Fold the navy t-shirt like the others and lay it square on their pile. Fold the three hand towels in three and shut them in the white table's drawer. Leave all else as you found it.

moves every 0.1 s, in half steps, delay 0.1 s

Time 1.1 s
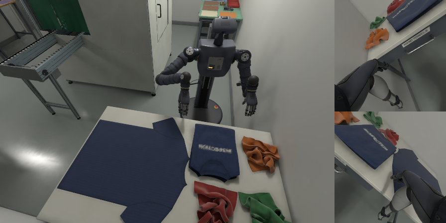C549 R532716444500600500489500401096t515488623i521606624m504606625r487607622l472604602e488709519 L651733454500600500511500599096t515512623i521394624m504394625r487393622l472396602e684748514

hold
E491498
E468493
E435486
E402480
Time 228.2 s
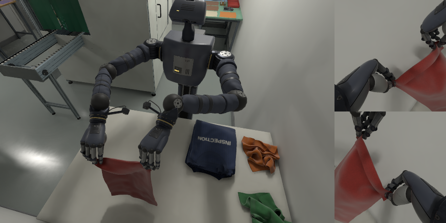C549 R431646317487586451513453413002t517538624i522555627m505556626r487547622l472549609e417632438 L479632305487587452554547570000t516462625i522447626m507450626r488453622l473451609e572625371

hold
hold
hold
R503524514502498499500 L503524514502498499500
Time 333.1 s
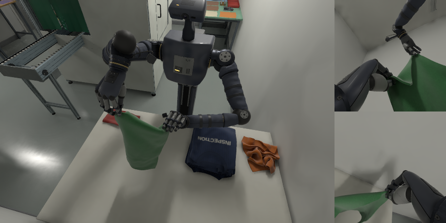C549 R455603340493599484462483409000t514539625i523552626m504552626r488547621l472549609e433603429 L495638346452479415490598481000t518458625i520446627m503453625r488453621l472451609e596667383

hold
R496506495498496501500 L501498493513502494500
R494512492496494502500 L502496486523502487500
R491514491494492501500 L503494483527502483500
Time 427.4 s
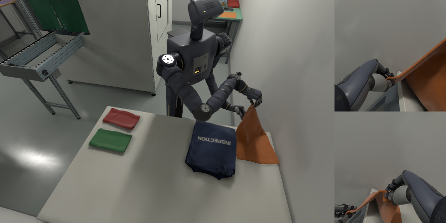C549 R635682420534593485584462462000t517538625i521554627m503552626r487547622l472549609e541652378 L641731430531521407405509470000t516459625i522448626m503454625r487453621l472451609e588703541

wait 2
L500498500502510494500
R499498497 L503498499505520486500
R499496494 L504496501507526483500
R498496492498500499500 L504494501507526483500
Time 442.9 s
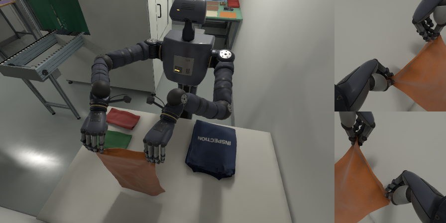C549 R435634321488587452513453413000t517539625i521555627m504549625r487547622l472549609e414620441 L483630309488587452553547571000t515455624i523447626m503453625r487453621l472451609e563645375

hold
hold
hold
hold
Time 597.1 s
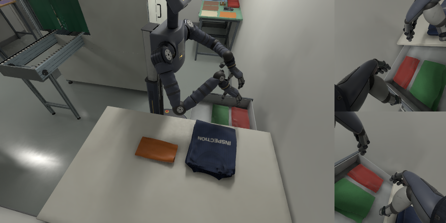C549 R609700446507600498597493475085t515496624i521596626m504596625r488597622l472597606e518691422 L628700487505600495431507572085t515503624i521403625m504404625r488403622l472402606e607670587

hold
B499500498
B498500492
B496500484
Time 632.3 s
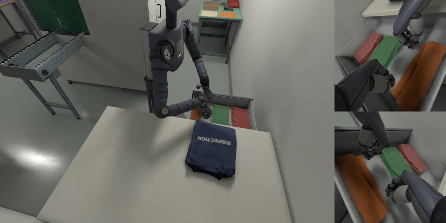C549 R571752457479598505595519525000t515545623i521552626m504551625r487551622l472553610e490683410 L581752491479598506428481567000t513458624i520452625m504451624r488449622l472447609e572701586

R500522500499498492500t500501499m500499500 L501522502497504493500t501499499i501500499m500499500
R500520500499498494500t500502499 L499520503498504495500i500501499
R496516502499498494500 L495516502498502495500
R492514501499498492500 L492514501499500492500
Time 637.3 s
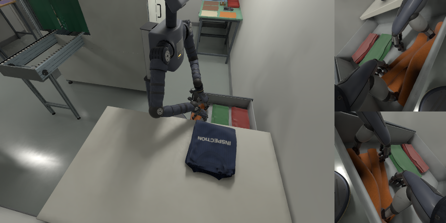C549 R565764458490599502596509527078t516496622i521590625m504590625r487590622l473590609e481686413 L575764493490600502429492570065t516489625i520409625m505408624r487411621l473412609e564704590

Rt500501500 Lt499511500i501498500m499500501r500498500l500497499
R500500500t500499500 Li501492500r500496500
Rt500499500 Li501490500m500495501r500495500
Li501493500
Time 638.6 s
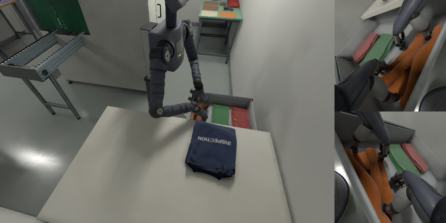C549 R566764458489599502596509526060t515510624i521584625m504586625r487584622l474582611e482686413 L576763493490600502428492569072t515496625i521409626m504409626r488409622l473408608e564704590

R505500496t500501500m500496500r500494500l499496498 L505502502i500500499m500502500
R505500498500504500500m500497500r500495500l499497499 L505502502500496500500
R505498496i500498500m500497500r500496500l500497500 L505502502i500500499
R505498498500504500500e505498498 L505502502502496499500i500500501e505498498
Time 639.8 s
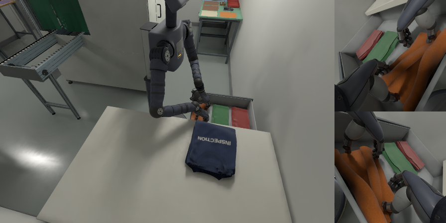C549 R569763455491600503598509519050t515514624i521579626m504578625r487573622l472575609e482687414 L579763494490600502423491564070t515496625i521411626m504412625r488410622l473408608e564704589

R505500496i500499500 L504500500500496500500
R505500496500502500500l500499500 L504500500500496500500
R505500496500504500500t500501500r500499500 L505500502
R505498498m500499500l500499500 L505500502500496500500
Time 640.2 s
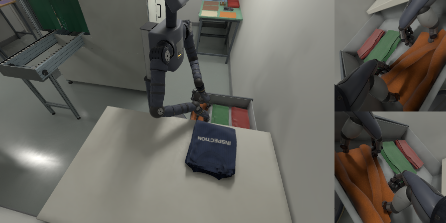C549 R570763455490600502598509517048t515514624i521578626m504577625r487572622l472574609e483687414 L580763494491600502421491561070t515496625i521411626m504411625r488410622l473408608e564704589

R505498498499504498500i500499500 L507500501
L504500500502496499500
R502500499r500499500l500499500 L504500500
Rt499493500i500508500m500509500r500512500l500513500 Li500499500
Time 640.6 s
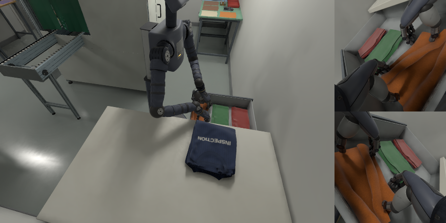C549 R571763454491600502599509514046t516515624i521577626m504576625r488572622l472574609e483688415 L581763494491600502420491559070t515496625i521411626m504411626r488410622l473408608e564704589

Rt499487500i500512500m500513501r500513500l500518499 Li501499499
Rt499486500r500513500
Rt500489499m500505500r500509499
Rt500493499
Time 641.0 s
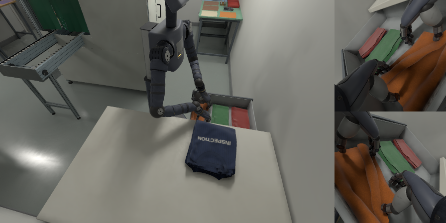C549 R571763454491600502599508514068t515505624i521587626m504588626r487584622l472590608e483688415 L581763494491600503420491559070t515496625i521411625m504411626r488410622l473408608e564704589

Ri500501500 Lm500500499
Rt500499500r500501500
Rt500501500 Li500499501
Rt500502501
Rt500502501 Lm500500501
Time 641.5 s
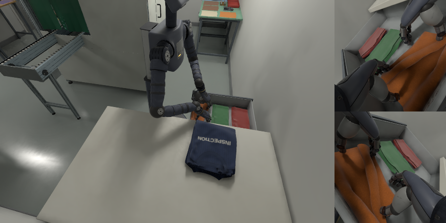C549 R571763454491600502599508514074t515500624i521589626m504589625r487590621l472591608e483688415 L581763494491600503420491559070t515496625i521410625m504411625r488410622l473408608e564704589

Rt500503500 Li499500500
Rt500504500
hold
Rt500502500
Rt500502500
hold
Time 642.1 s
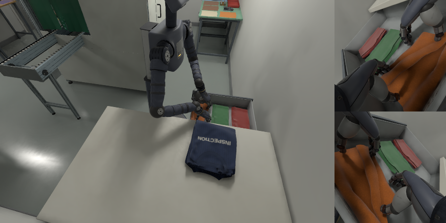C549 R571763454491600502599508514069t515505624i521589626m504589625r487590621l472591608e483688415 L581763494491600503420491559070t515496625i521411626m504411626r488410622l473408608e564704589

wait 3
R502496499t500503500i500499500m500498500r500498500l500498501
R504490500t500510500i500491500m500490500r500490500l500486501
R507488501t500512500i500489500m500488500r500488500l500485501
R505490502t500511500i500489500m500488500r500488500l500489500
R503492503t500501500i500496500m500499500r500494500l500499500
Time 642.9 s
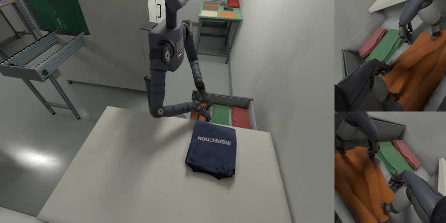C549 R572761454491600502599508514053t515513624i521582626m504581625r487581621l472579609e483688414 L581763494491600503420491559070t515496625i521411626m504411626r488410622l473408608e564704589

R503494501t500507499i500496499m500498499r500495500l500498500
R501496502t500501500i500496500m500496500l500498500
R500498504500498500500t500504500i500495500r500497500 Li501500500
R500498504499496498500t500500501i500499500m500499500r500497500l500498500 Li501500499
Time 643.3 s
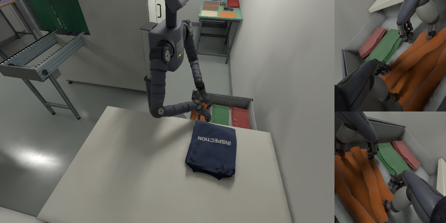C549 R572760454491600502599508514040t515520624i521575625m504575625r487574622l472575609e484688414 L581763494491600503420491559070t515496625i521411626m504411626r488410622l473408608e564704589

R498498505t501514498i500494499m500498499r500496500l500496500
R496500506499498498500t500502500i500499500m500499500r500500501l500499500
R496500506499496498500t500506499i500496500m500497500r500496500l500496500
R497500508501496497500t499495501i500502501m500499501r500502500l500502500
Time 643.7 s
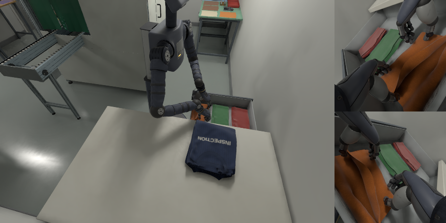C549 R572760455492600502598507516028t516527624i521570625m504572625r487570622l472572609e483688414 L581763494491600503420491559070t515496625i522411625m504411626r488410622l473408608e564704589

R494500507i500501500 Li499500501
R493500508499498498500r500503500
R493500508499496498500
R492500510499496498500 Lm500500499
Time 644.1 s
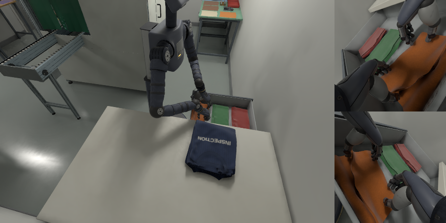C549 R571760457494600501598506518033t515523625i521571625m504571626r487572622l472574609e482688415 L581763494491600503420491559070t515496625i521411625m504411626r488410622l473408608e564704589

R492500510
R494500507500498500500
Lm500500501
hold
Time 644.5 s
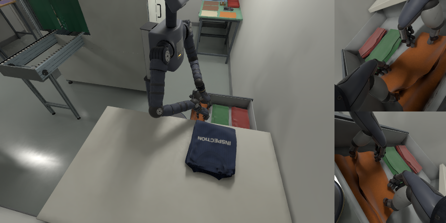C549 R569760459495600501598505520033t515523625i521571625m504571626r487572622l472574609e481688415 L581763494491600503420491559070t515496625i521411626m504411625r488410622l473408608e564704589

hold
R500504500
R500510500501500502500
R500512500
R502512499501500502500
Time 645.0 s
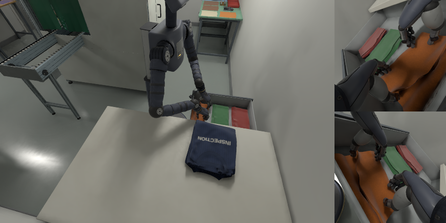C549 R569761459494600501598506520033t515523625i521571625m504571626r487572622l472574609e481688415 L581763494491600503420491559070t515496625i521411626m504411626r488410622l473408608e564704589

R502512499502500504500 Li501500500m500500499
R503512501
R501506502501500502500
R500504500m500501500
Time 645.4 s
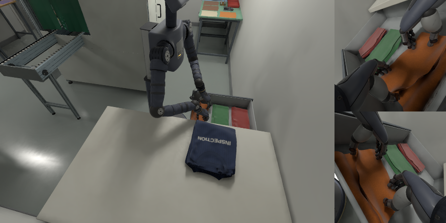C549 R570763458492600502598507521033t515523625i521571625m504571626r487572622l472574609e483689415 L581763494491600503420491559070t515496625i521411626m504411625r488410622l473408608e564704589

hold
Lm500500501
Rt500496500i500504501m500505500r500503500l500503500 Li499500500
Rt500488500i500515500m500515500r500512500l501510500
R499500498t500480500i499526499m500526499r500515501l500518499
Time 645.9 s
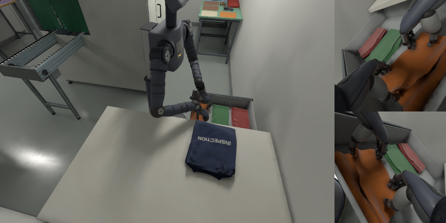C549 R570764459492600502598507521034t515522625i521571625m504571625r487573622l472575609e483689416 L581763494491600503420491559070t515496625i521411626m504411625r488410622l473408608e564704589

R498500496500502500500t501471499i499535497m500534498r500522500l500521495
Ri499533494m500535495r500524499l500517494
R499502498t501482496i500522492m500529494r500519498l500511494
R499502498498502501500t500490497i500512494m500518496r500510499
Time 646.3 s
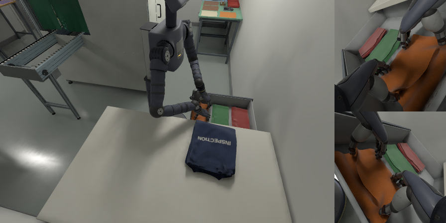C549 R569763458492600502598507520096t515493625i520608623m504607623r487598622l473596606e482688415 L581763494491600503420491559070t515496625i521411625m504411626r488410622l473408608e564704589

Rt500497499i501499500m500505499
R501500497t499501501i501490505m500488505
Rt500503501i501488506m500484506 Li501500499m500500499
R499500498500502500500i500492504m500487504r500499500
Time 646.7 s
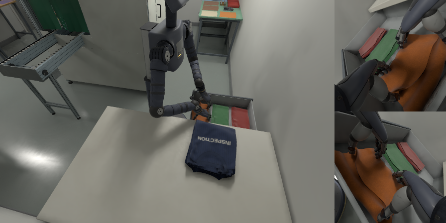C549 R569764458492600502598508519096t515486622i521614620m504620621r487608621l473601604e482689416 L581763494491600503420491559070t515496625i521411626m504411626r488410622l473408608e564704589

R499500498i500495502m500493501
R499500498i500496501m500496501
R499500498m500497501 Lm500500501
R499500498500502500500 Li500500501
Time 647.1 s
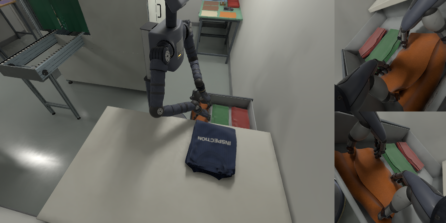C549 R569763457492600502598507518096t515488623i521605624m504607625r487607621l473601604e482689416 L581763494491600503420491559070t515496625i521411625m504411625r488410622l473408608e564704589

R499500498m499500500
R499500498m500501500
R499500498i500501500
R499500498500502500500 Li499500500
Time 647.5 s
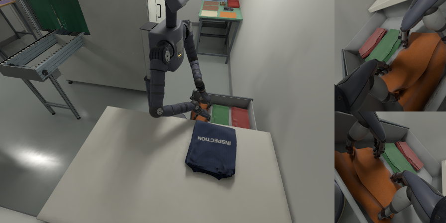C549 R569763457492600502598507517096t515488623i521604624m504606625r487607621l473601604e481689416 L581763494491600503420491559070t515496625i521411625m504411626r488410622l473408608e564704589

R499500498
R499500498i500499500
Ri500498500
R501500497
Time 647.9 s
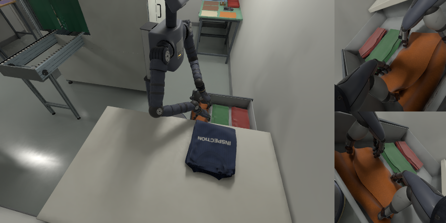C549 R569763457493600502598507516096t515488623i521605624m504607626r487607621l473601604e481688416 L581763494491600503420491559070t515496625i521411625m504411626r488410622l473408608e564704589

R500500496500502500500i500498501
Ri499497501
Ri499495501 Li501500500
Ri499495501 Lm500500499
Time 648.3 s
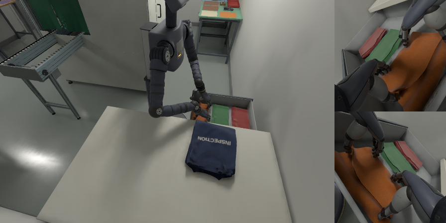C549 R569763456493600502599507515096t515488623i521603625m504607626r487607621l473601604e481688416 L581763494491600503420491559070t515496625i521411625m504411626r488410622l473408608e564704589

Ri500496501
Ri500496501
Ri500496501
Lm500500501
Ri500497501
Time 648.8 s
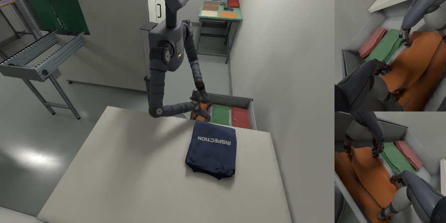C549 R569763456493600502599507515096t515488623i520598626m504607626r487607621l473602604e481688416 L581763494491600503420491559070t515496625i521411625m504411625r488410622l473408608e564704589

Li499499500
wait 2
Ri500499500
hold
Ri501500500
hold
L498500501t500507500i500493500m500493500r500493500l500495498
L496500502t500515499i500485499m500482499r500485500l500489495
Ri499500500 L495500502501498502500t500514499i500484498m500479498l499490495
